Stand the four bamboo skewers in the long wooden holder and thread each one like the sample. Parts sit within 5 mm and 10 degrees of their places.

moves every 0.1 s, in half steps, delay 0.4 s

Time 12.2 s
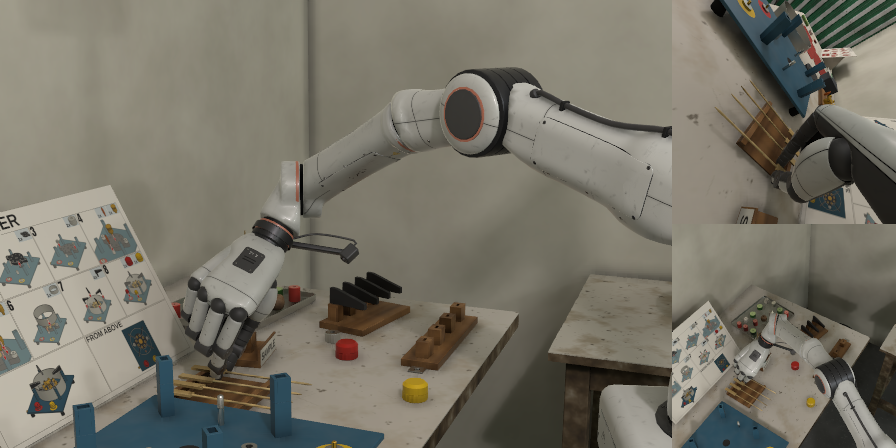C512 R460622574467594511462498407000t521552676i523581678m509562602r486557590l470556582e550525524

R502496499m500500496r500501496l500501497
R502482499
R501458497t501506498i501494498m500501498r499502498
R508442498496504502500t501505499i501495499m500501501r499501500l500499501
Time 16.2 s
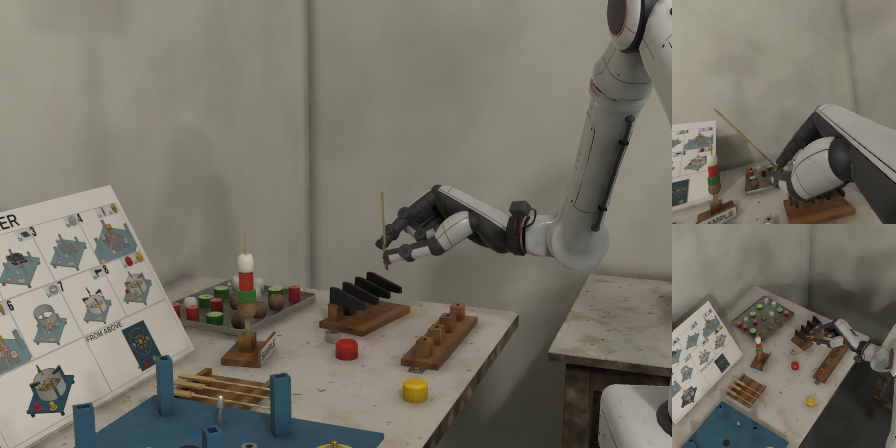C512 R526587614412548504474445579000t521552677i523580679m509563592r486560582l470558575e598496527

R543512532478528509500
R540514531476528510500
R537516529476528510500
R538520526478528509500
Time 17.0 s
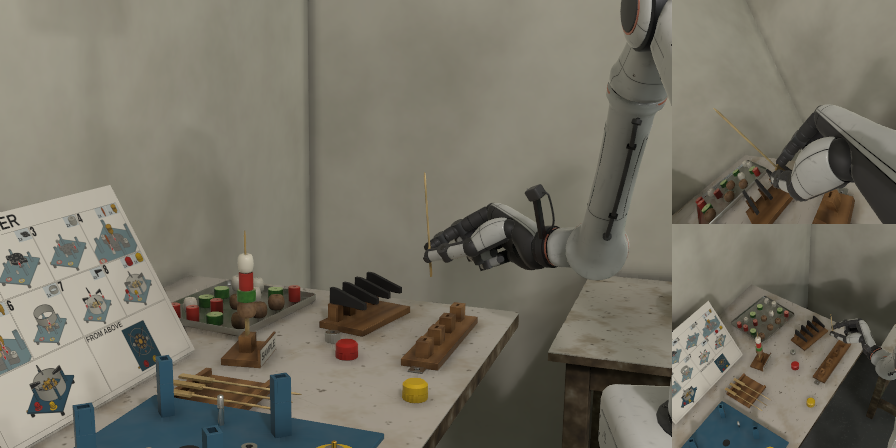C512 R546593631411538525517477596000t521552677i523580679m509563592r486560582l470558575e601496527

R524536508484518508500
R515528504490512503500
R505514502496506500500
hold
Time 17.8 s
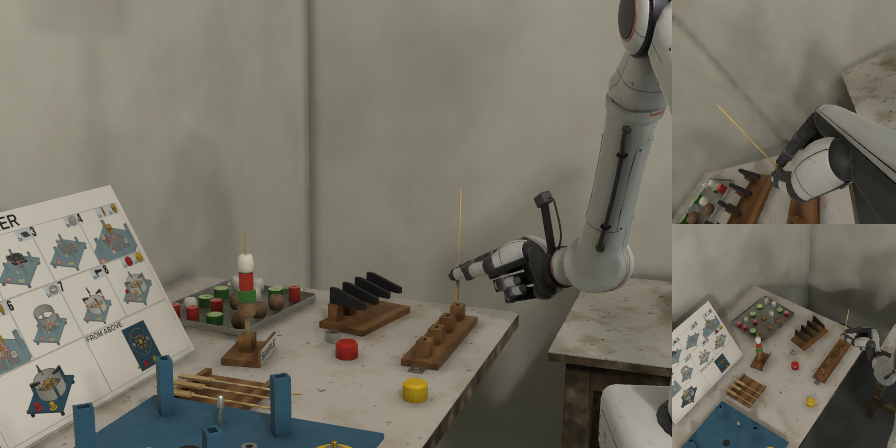C512 R558604637415534539543503590000t522552676i523581679m510563592r485560581l469558574e601497528

R498498496t500505499m500500503r500499502
hold
hold
hold
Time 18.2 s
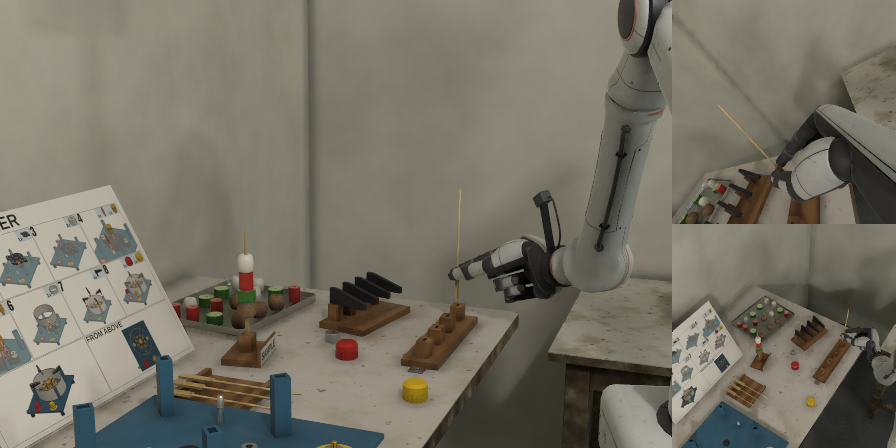C512 R557604637415535540543503590000t522552677i523581679m510562594r486559584l469557576e601497528

R501506502504500500500
R504514504508502498500
R504516503
R500508500
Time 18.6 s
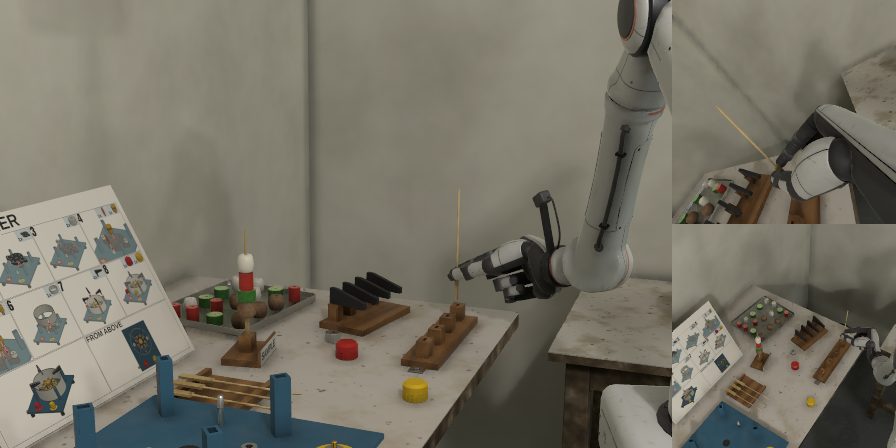C512 R557604637415535540543503590000t522552677i523581679m510563596r486559585l469557577e601497528

R499506498
R499508498
hold
hold
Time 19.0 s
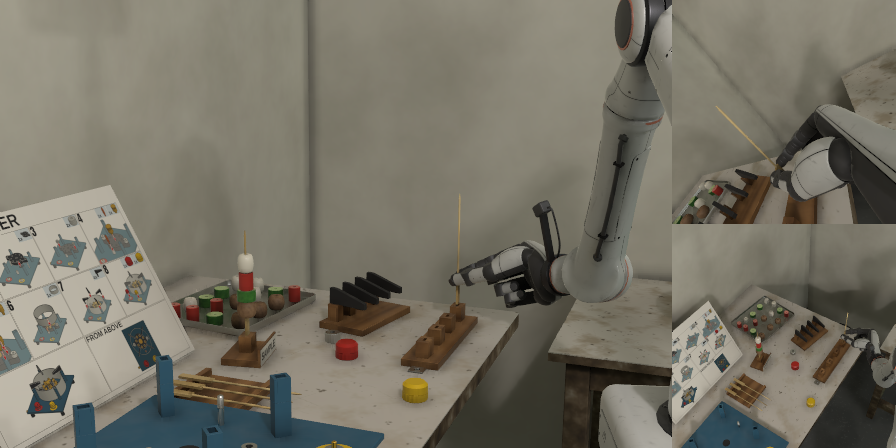C512 R558606638416534541544499590000t522552677i523581679m510563596r486559585l469557577e601500530

hold
R501512497502500499500
R500526496504500500500
R500528496504500500500
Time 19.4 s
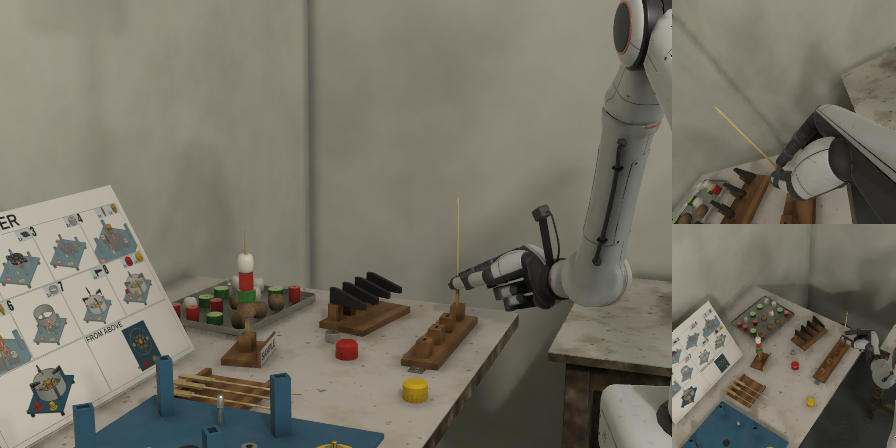C512 R558608638416534541544499590000t522552677i523581679m510563596r486559585l469557577e601501531

R501518497t501504499i500496499l500500501
R501508497t500501500i500499500l500500501
Rt500499500i500501500l500500499
R499498498t500499500i500501500l500500499
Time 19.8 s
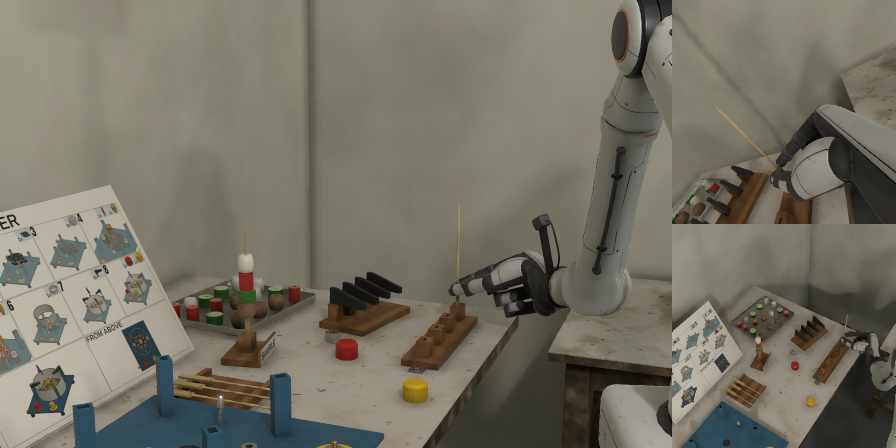C512 R558611638416533542544498590000t522552677i523581679m510563596r486559585l469557577e601504533

Rt500498500i500502500
Rt500497500i500502500l501500500
Rt500494500i499506499m500500501r500500501l501500501
Rt500496500m500500503r500500503l501500502
Ri499504499r500499506
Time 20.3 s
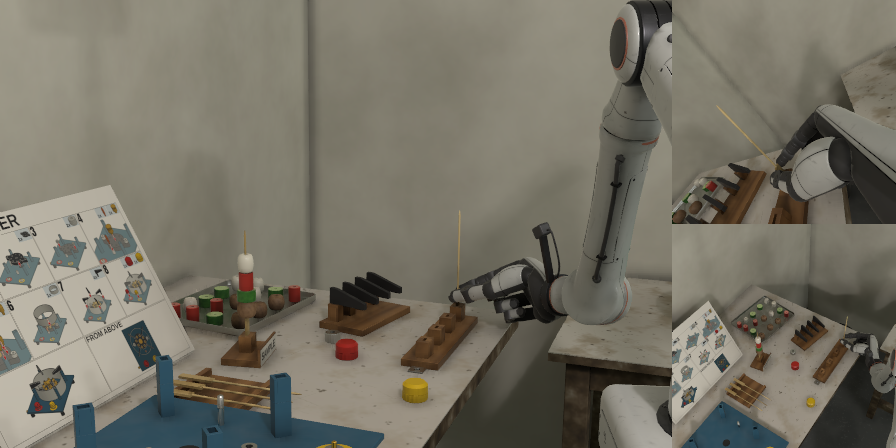C512 R558613638416533542544497590001t522551677i523583680m510563596r486559585l469557577e601506534

Ri500501500m499500503r500499506l500500502
Rm499500503r500499504l500500502
Ri500499500m499500503r500500503l500500502
Rm500500503l500500502
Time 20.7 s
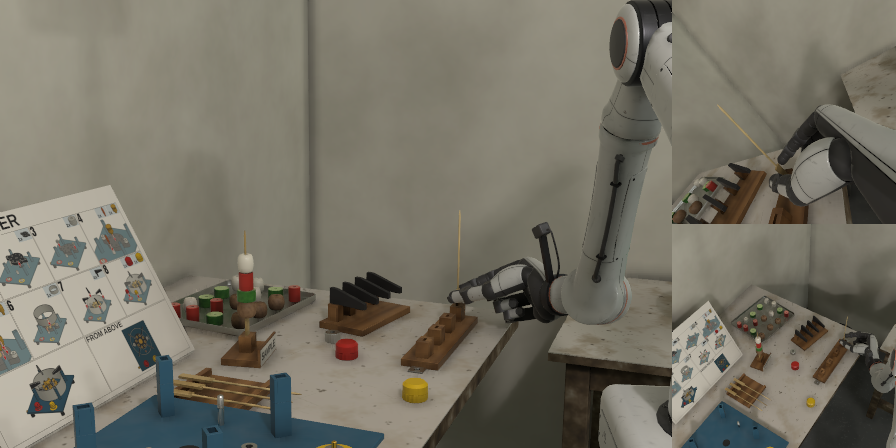C512 R558613638416533542544497590009t521546677i522588678m510563598r486558587l469557578e601506534

Rm500500503r500500501l500500502
Rl501500502
Rm500499502
Rl501499501
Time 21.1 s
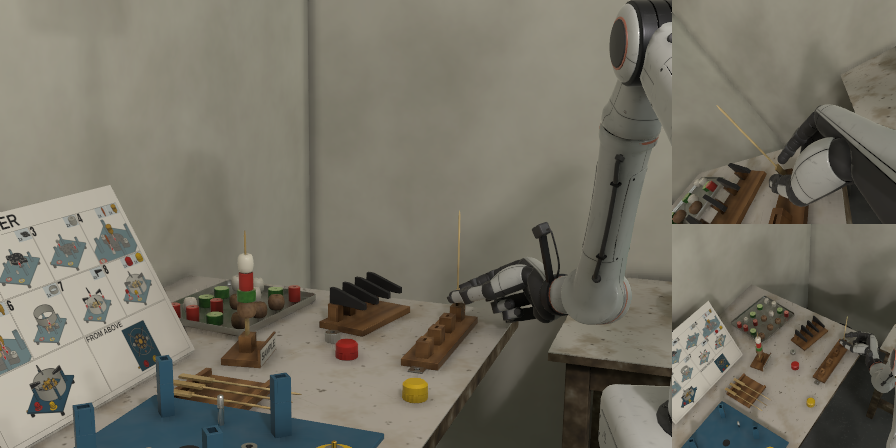C512 R558613638416533542544497590009t521545677i522588679m509563602r486557593l469557581e601506534

Rl500499501
Rl500499501
Rl501499501
hold
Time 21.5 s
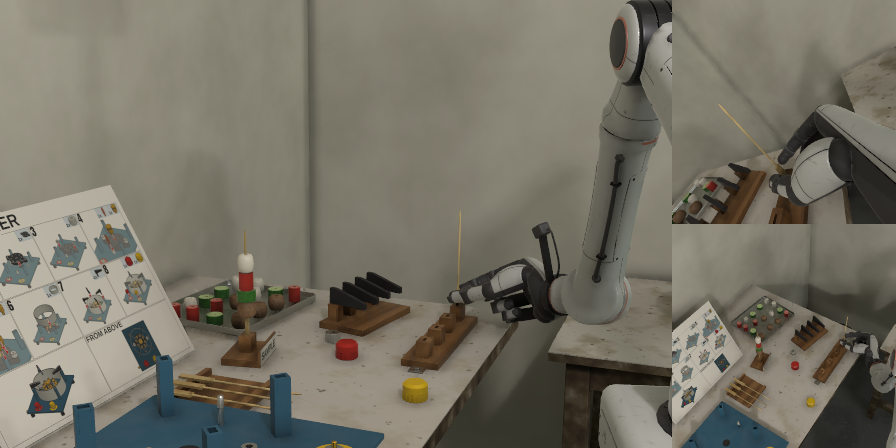C512 R558613638416533542544497590008t521545677i522587678m509562605r486557594l469557583e601506534

hold
hold
hold
hold
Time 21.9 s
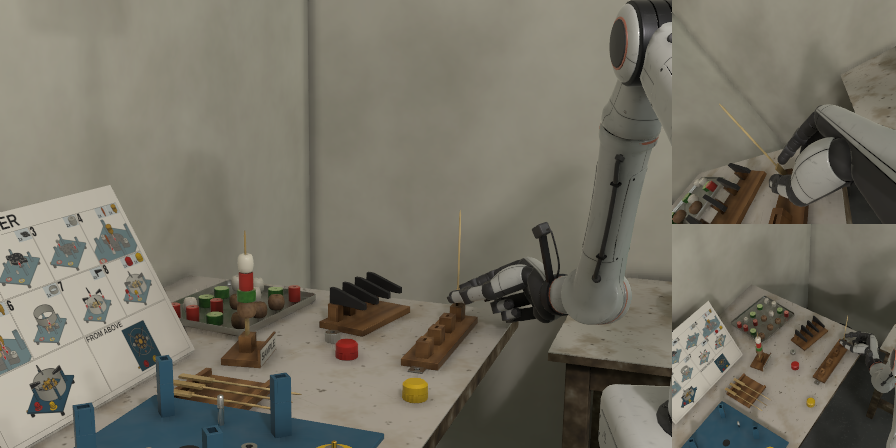C512 R558613638416533542544497590008t521545677i522587678m509562605r486557594l470556584e601506534

R518484491494500487500t500502500i500498500
R533472481490500476500
R535462476497494472500i500499500
R523468470504484473500
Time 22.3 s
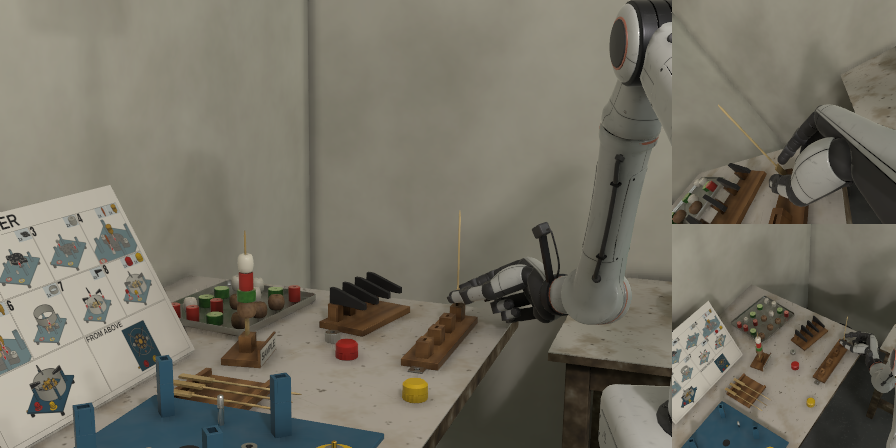C512 R558613638416533542544497590008t521545677i522587678m509562605r486557594l470555584e601506534

R508472471512476480500
R496476470521472487500
R482482469523470493500
R474482466523468493500
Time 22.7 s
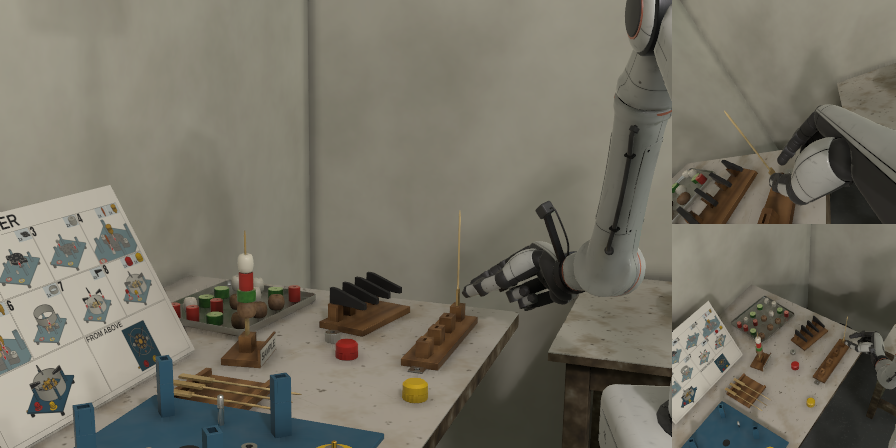C512 R563609634420546540542494591005t522547677i522586678m509562605r486557594l470555584e603497528

R467482465523468493500
R461482466522468491500
R456484466522470491500
R453484465522470491500
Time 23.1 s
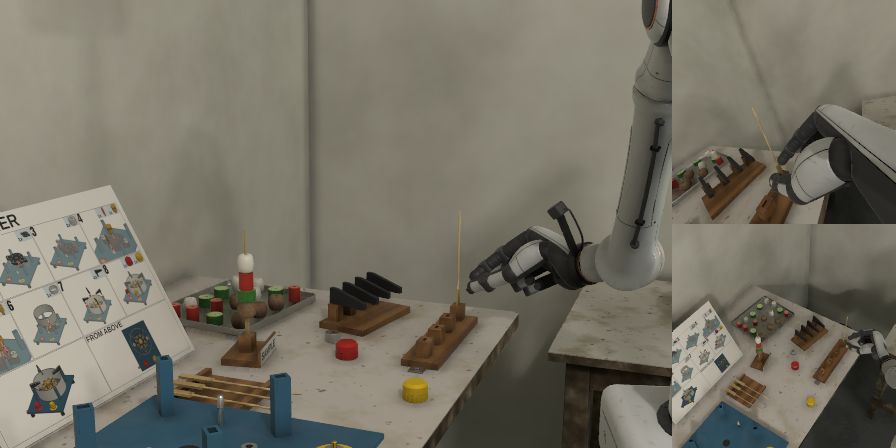C512 R562604627420551530521476595005t522547677i522586678m509562605r486557594l470555584e607494526

R453486463522468491500
R451486464522468491500
R449486465521470492500
R445486465522470491500
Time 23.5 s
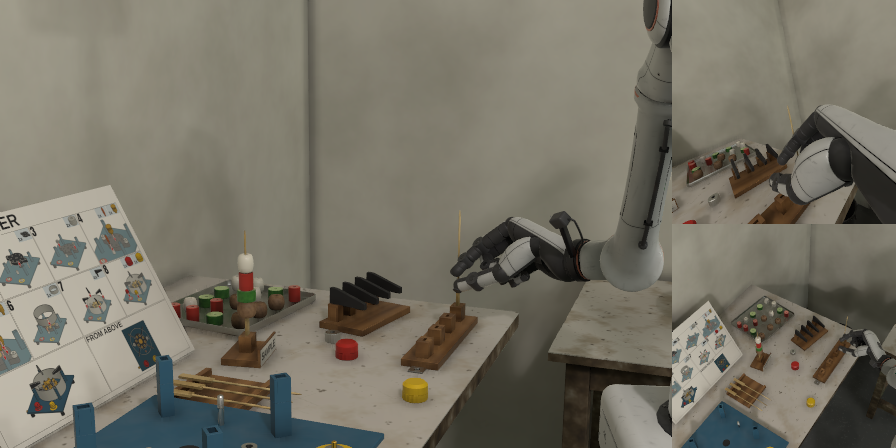C512 R554601619419554521497460591005t522547677i522586678m509562605r486557594l470555584e607494526

R444486468522468491500
R441488467521468492500
R441490467521468492500
R441492467521468492500
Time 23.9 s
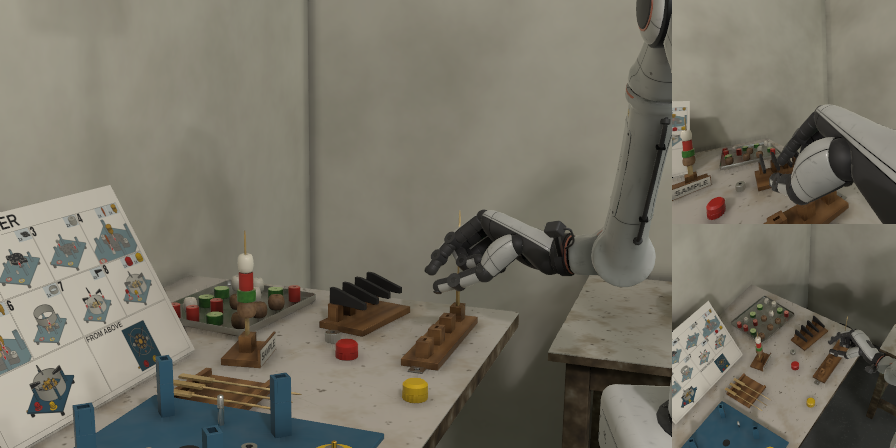C512 R544598612420558513475447581005t522547677i522586678m509562605r486557594l470555584e606494526

R442492469521470489500
R439492468521470489500
R439490468521470492500
R442492469521470492500
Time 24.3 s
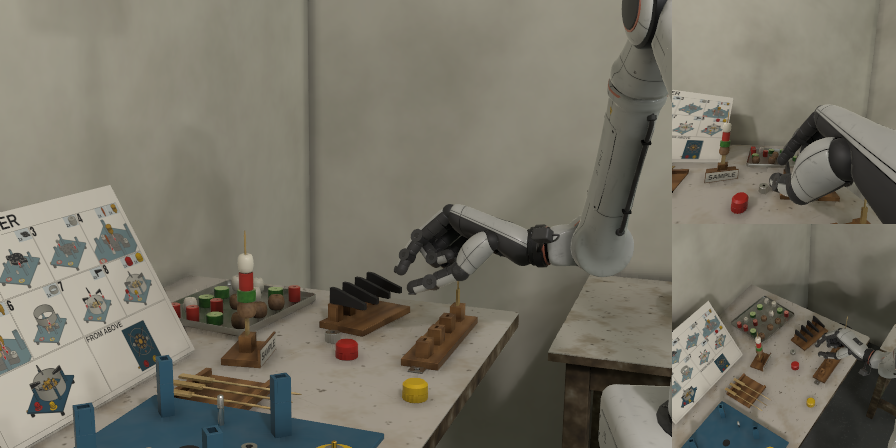C512 R531596605422563504453438563005t522547677i522586678m509562605r486557594l470555584e602495526

R442494469521468492500
R443494471520470490500
R443496471521470489500
R443496471522470491500
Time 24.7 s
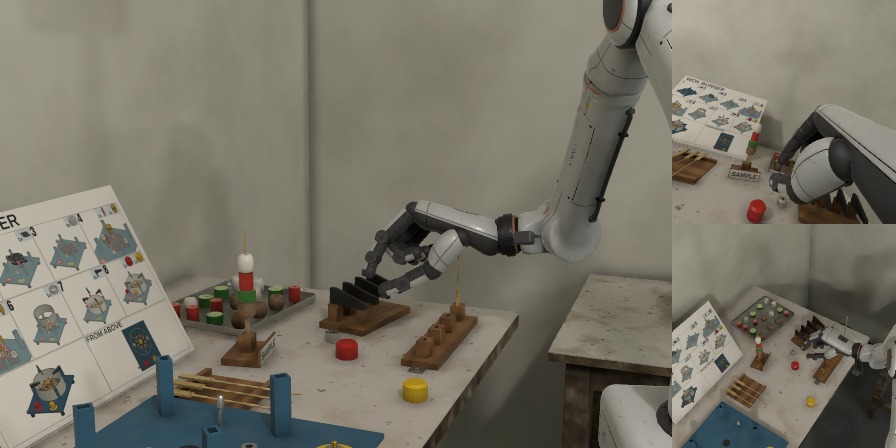C512 R519595598428569498436434541005t522547677i522586678m509562605r486557594l470555584e596495526

R445498470522470491500
R446498469521472492500
R449498470521472492500
R449500470521470492500
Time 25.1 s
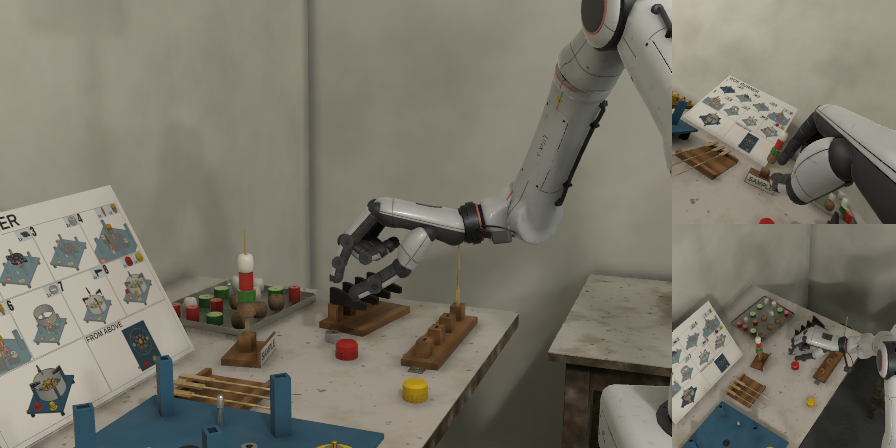C512 R506595592435575494425436514005t522547677i522586678m509562605r486557594l470555584e590495525

R449502470521470492500
R450506471521470492500
R453506472521472494500
R454506471521472494500
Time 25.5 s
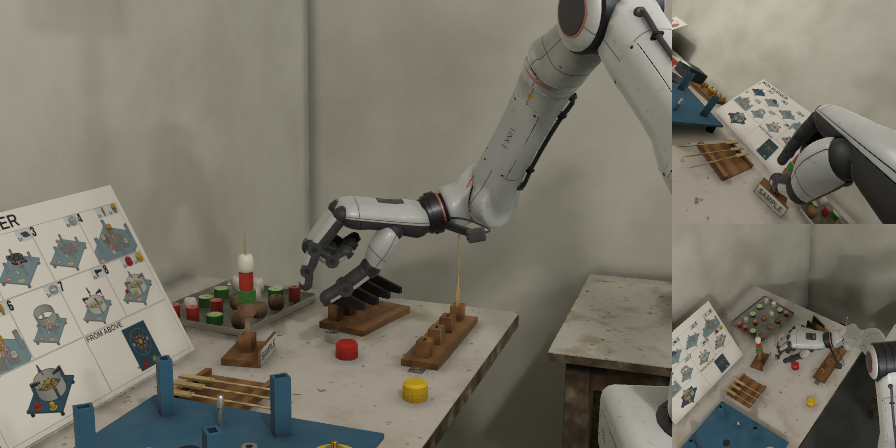C512 R495596585442581493420441487005t522547677i522586678m509562605r486557594l470555584e583496525

R454508471521470492500
R455510473521470492500
R455514473522470491500
R458516474522470491500
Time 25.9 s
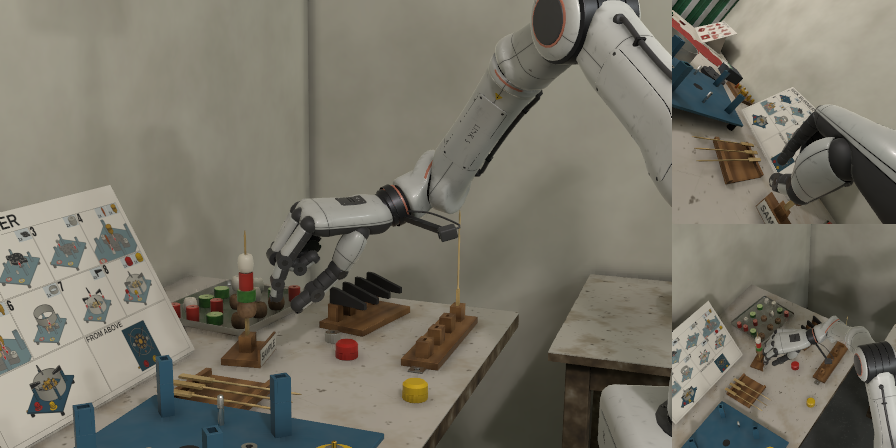C512 R484597579448585494423451460005t522547677i522586678m509562605r486557594l470555584e576499524

R458516474521470492500
R459518476520472490500
R460520478521472489500
R460522478522472491500
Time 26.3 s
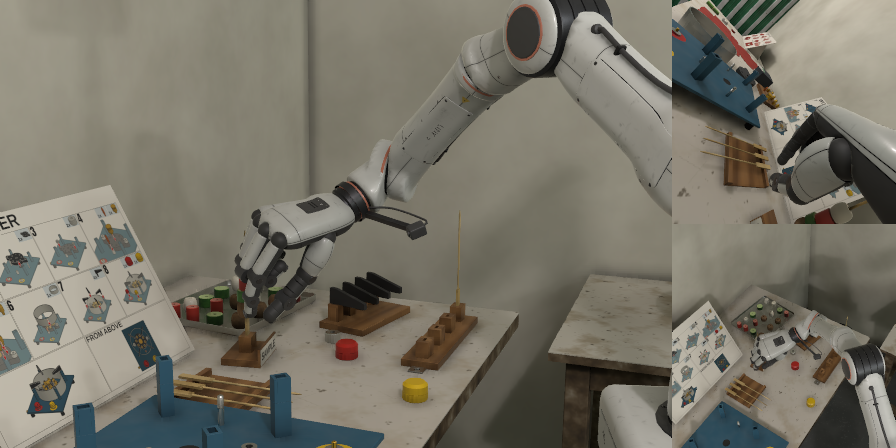C512 R475601574456590498432464436005t522547677i522586678m509562605r486557594l470555584e568502523

R460524478522472491500
R462526481521472492500
R468530485519478493500
R479532488513486496500
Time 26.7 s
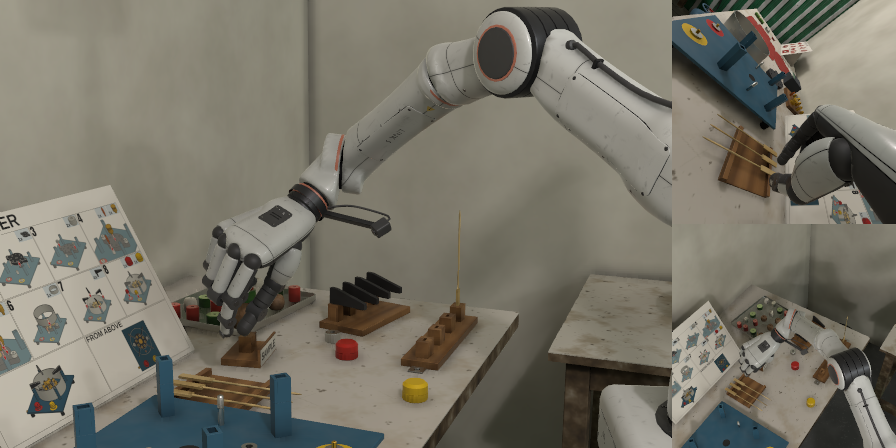C512 R466606570463593503446481418005t522547677i522586678m509562605r486557594l470555584e559508522

R489518492508492498500
hold
hold
hold
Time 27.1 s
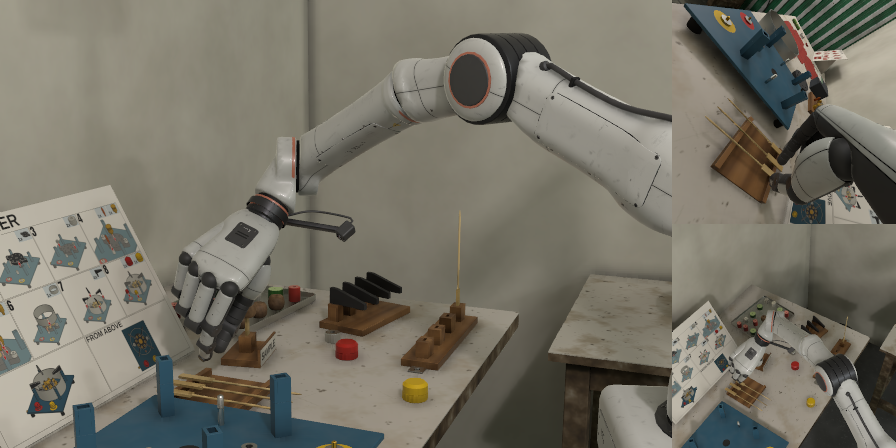C512 R458613567467594510461497408005t522547677i522586678m509562605r486557594l470555584e551515520

R501498497
hold
R503498496
hold
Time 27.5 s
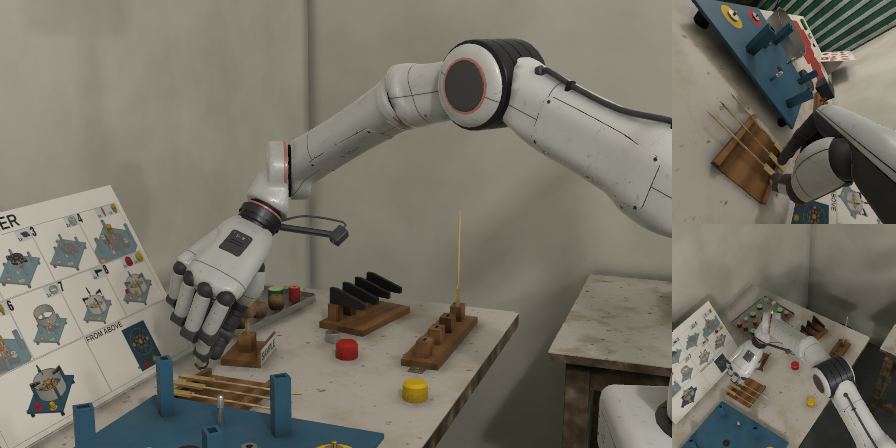C512 R457614566468594511464499407005t522547677i522586678m509562605r486557594l470555584e549517519

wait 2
R504514498501498502500
R506528499
R506532499
R504524500
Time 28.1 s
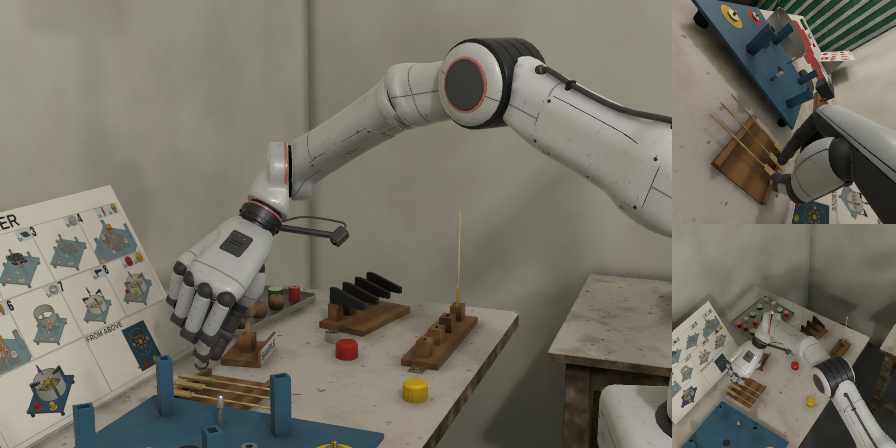C512 R457615566468594511463499407005t522547677i522586678m509562605r486557594l470555584e549517519

R503518501
R503512501
hold
R502502499
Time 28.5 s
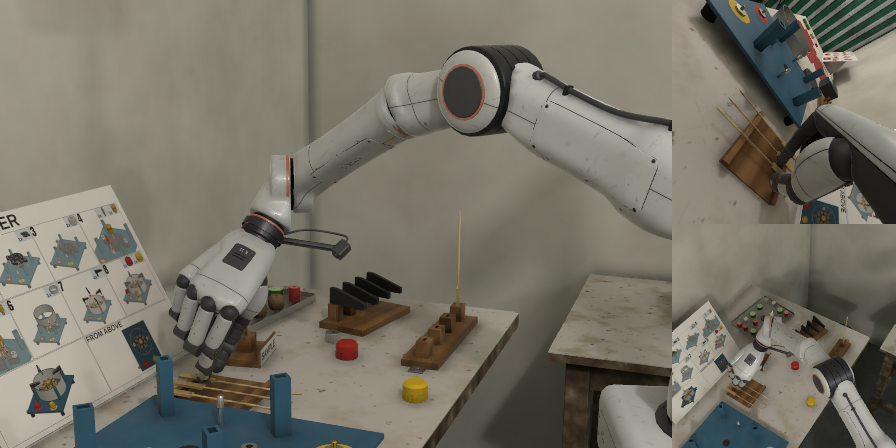C512 R458620566467594511464499407005t522547677i522586678m509562605r486557594l470555584e549519520

hold
Rt500499500
Rt500503500i500496500
Rt500506500i500494500
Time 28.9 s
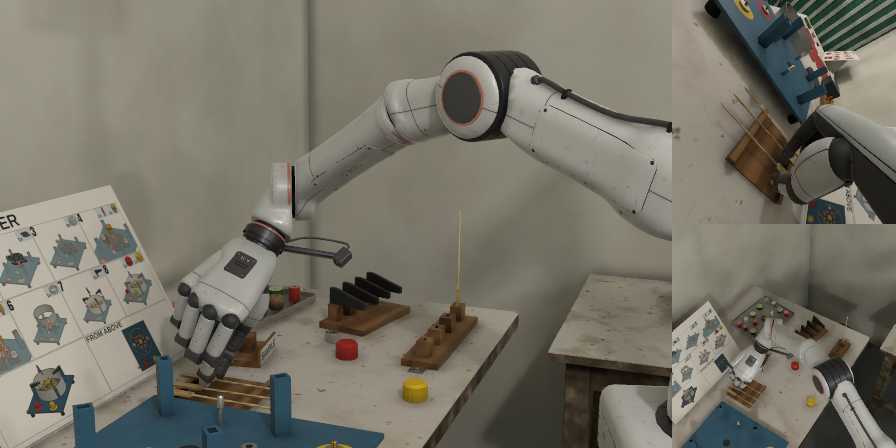C512 R458622567467594512464499407005t521548677i522586678m509562605r486557594l470555584e549520521

hold
R504500498t500506500i501493500
Rt501503499i501495499
Rt501506498i502492497m500500497r500500497l500501498
R502502499t501507497i501491496m500499495r500500496l501500496
Rt501509497i502490497r500500496l501501496
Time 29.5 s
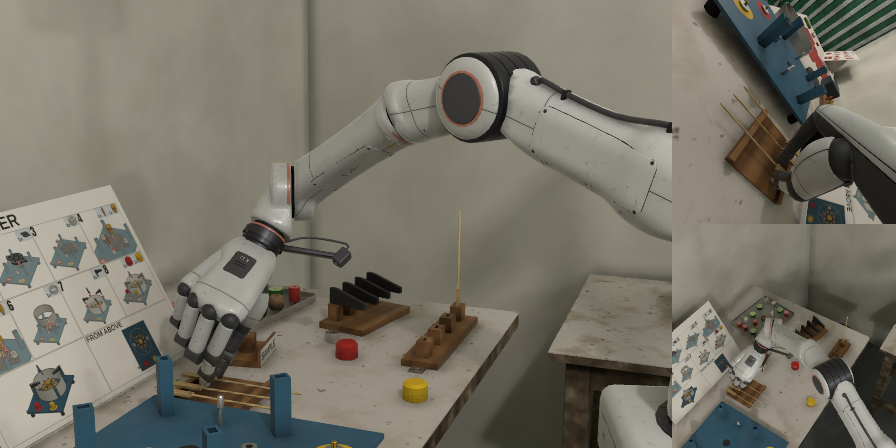C512 R458622567467594511464499407000t521552677i522583679m509562605r486557594l470555584e549521521

Rt501509498i501491498m500500495r500500496l501501496
Rm500500495r500500496l500501497
Rr500501496l500501497
R502498499m500500496r500501496l500501497
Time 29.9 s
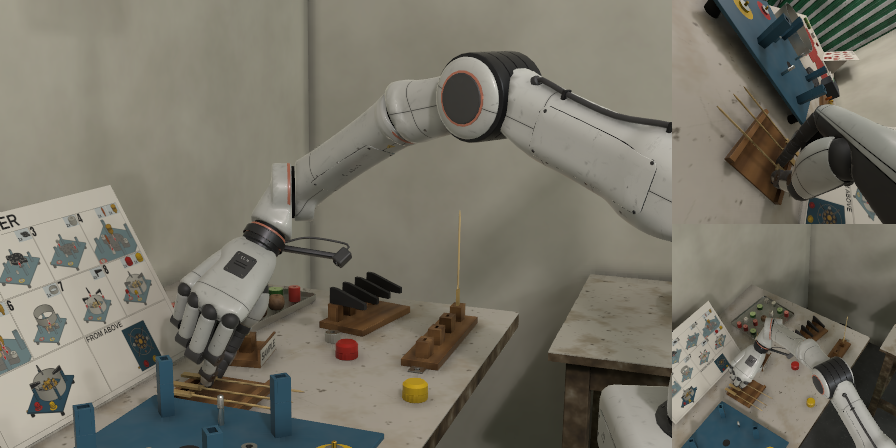C512 R458622567467594511464498407000t521552677i523581679m509562603r486557591l470556582e549521521

Rm500500496r500501496l500501497
R501494497
R503472496t501507498i501493498m500501498r499502498
R504448498498500501500t501506498i501494498m500501500r499501500l500500501
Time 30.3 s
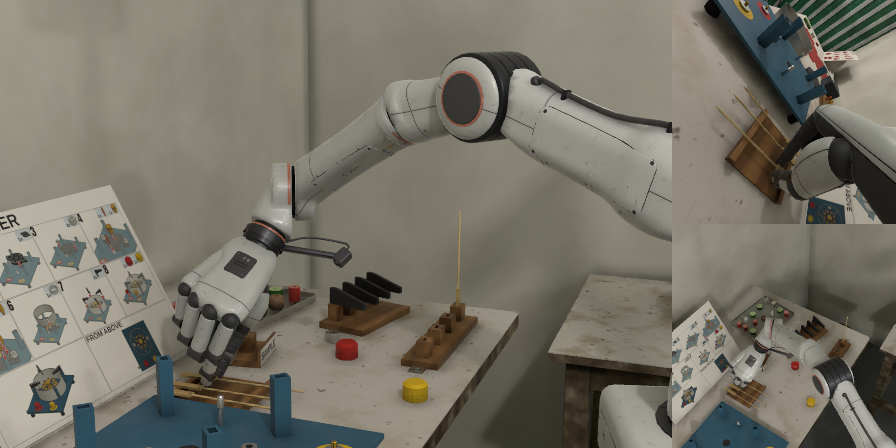C512 R458622567467594511464498407000t521552677i523581679m509561597r486557587l470557578e549521521

R510440502491510504500m500501502r500501502l501499502
R520450504483520506500m500500503
R526460507478526509500r500500502l501499502
R526468512477526512500t501507498i501493498
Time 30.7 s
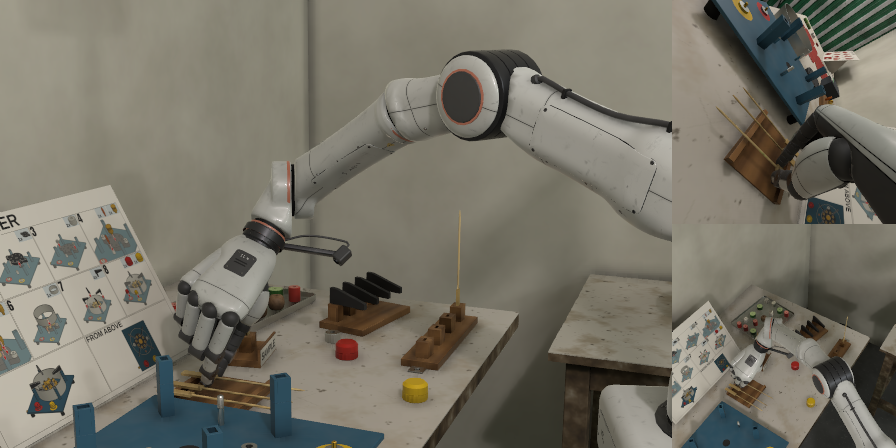C512 R458620567467594511464499407000t521552677i522581679m509562593r486558583l469558575e549519520

R529472512477528512500i501494498
R529474512476528510500i501493498
R530476512476528510500t501508498i501492498m500500499r500500499l500500499
R531478513476528510500r500500498l500501499
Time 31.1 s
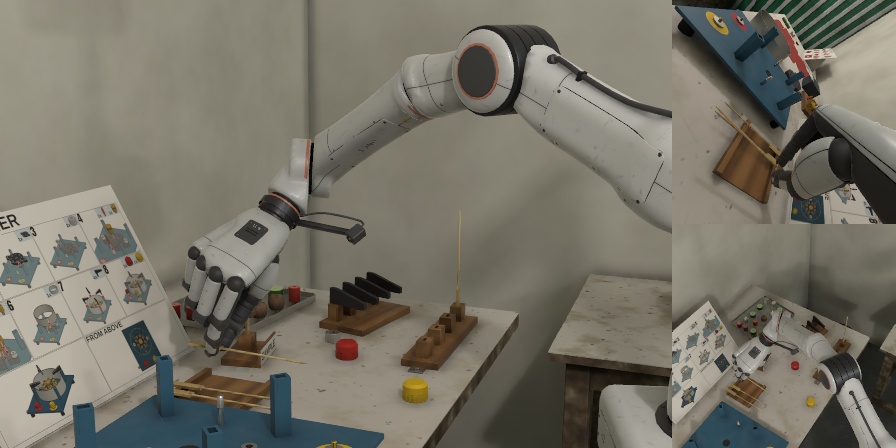C512 R461610568464593506453487412000t521552677i523581679m509563596r486559585l470557577e554512521

R534478514478528509500t501509498i501491498m500500497r500501497l500501498
R534478514478528509500l501501498
R536480513476528510500m500501497r500501498
R537482515476528510500l501501499
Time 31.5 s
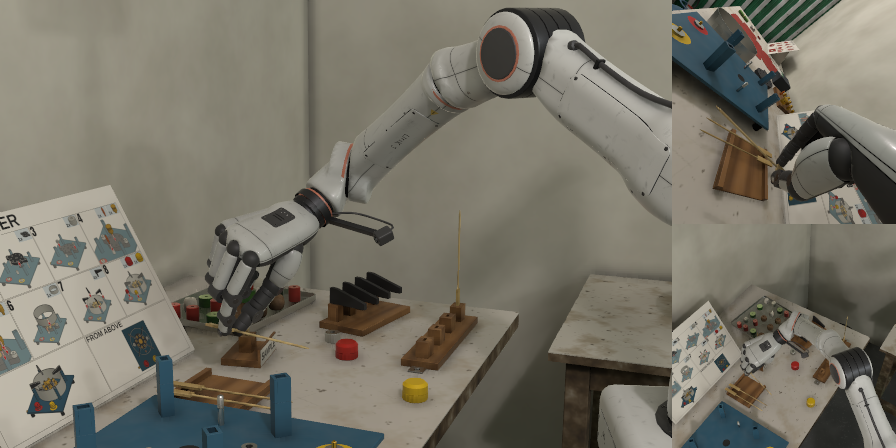C512 R466604570457590498438469428000t521552677i523581679m509563596r486559585l470557578e561508523

R540484518478528509500
R540484518478528509500
R540484518478528509500
R541486520478528509500
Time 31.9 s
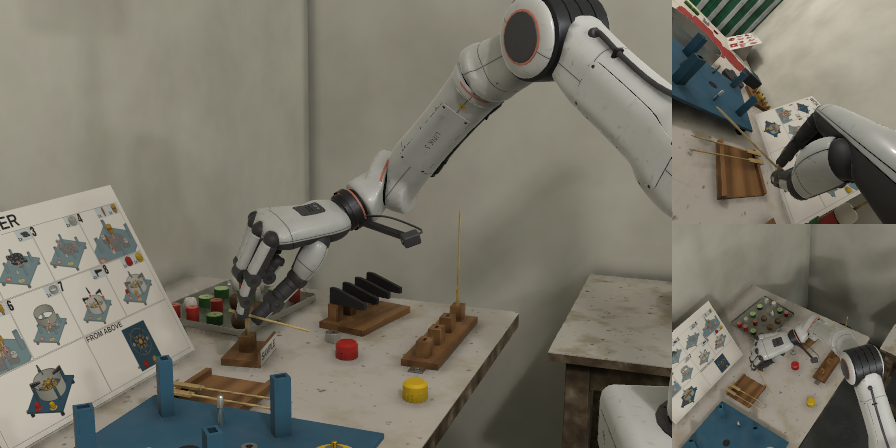C512 R473600574449586492428453449000t521552677i522581679m509563593r486560583l470558575e568503524

R541486520478528509500
R540486522478528509500
R541488524478528509500
R541488524478528509500
